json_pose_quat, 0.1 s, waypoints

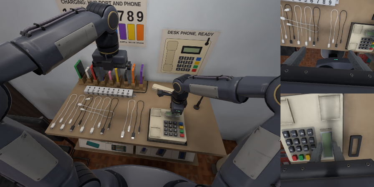R 440 -125 927, 0 0 -100, 100 0 0, 27. L 418 157 1167, 0 0 -100, 0 -100 0, 110. Base. Camera 51 9 1511, 66 8 -75, 12 -99 0
{"right": {"position": [0.440, -0.125, 0.927], "rotation": [0.000, -0.709, -0.706, 0.000], "gripper": 0.027}, "left": {"position": [0.418, 0.157, 1.167], "rotation": [0.000, 1.000, 0.000, -0.001], "gripper": 0.110}, "base": [0.000, 0.000, 0.000]}

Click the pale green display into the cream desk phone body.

{"right": {"position": [0.440, -0.125, 0.919], "rotation": [0.000, -0.708, -0.706, 0.000], "gripper": 0.000}, "left": {"rotation": [0.000, 1.000, 0.000, 0.000]}, "base": [0.001, 0.000, 0.000]}
